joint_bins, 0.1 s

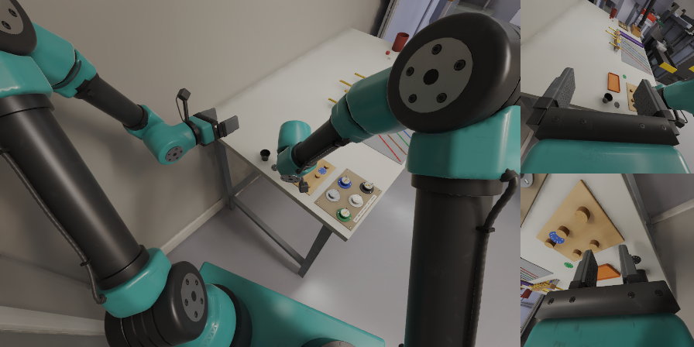R joints -37 50 122 -71 28 61, 515 97 57, 25 -5 -97, -65 73 -20, 36. L joints 34 19 131 116 58 24, 501 335 206, 91 -38 -16, -33 -91 26, 94. Camera 37 27 691, 54 22 -81, 38 -93 0

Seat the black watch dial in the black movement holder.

122 136 112 158 141 117 97 128 128 128 128 128 128 255
